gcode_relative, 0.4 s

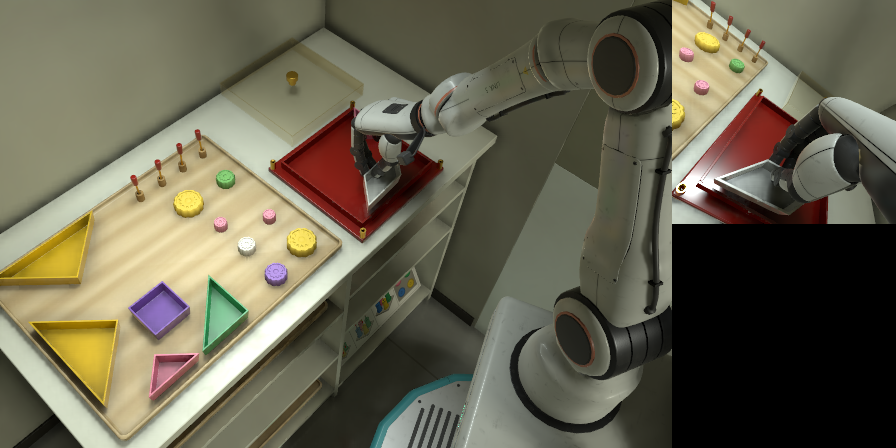R 492 -321 78, 3 -1 -100, 94 -34 3, 0, tips 21 57 176, 34 74 177, 9 76 177, -14 60 79, -31 59 72. Base. Camera 277 496 1044, 19 -55 -81, -92 -38 4

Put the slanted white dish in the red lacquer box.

G91 G1 X1.4 Y3.4 Z-14.8 A0.5 B2.2 C-2.9 S0.0
